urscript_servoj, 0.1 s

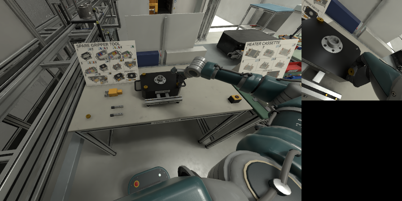R joints 80 75 -88 106 58 -57 52, 554 -349 953, -1 3 -100, 98 -19 -1, 10, tips 14 29 124, 15 63 124, 7 45 62, -10 43 56, -22 41 51. Torso joints 707. Base. Head -17 52. Camera 124 -28 1421, 59 -18 -79, -29 -96 0
servoj([1.3907, 1.3131, -1.5278, 1.8425, 1.0186, -0.9942, 0.9005])
rq_move(229)
set_thumb([0.014, 0.029, 0.124])
set_index([0.015, 0.063, 0.124])
set_middle([0.007, 0.045, 0.062])
set_ring([-0.010, 0.043, 0.056])
set_little([-0.022, 0.041, 0.051])
set_torso([0.707])
set_base([0.000, 0.000, 0.0000])
set_head([-0.2947, 0.9083])

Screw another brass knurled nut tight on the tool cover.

servoj([1.3933, 1.3189, -1.5238, 1.8341, 1.0538, -0.9732, 0.8352])
rq_move(255)
set_thumb([0.019, 0.047, 0.119])
set_index([0.017, 0.048, 0.119])
set_ring([-0.010, 0.044, 0.055])
set_little([-0.021, 0.041, 0.051])
set_base([0.000, 0.000, -0.0002])
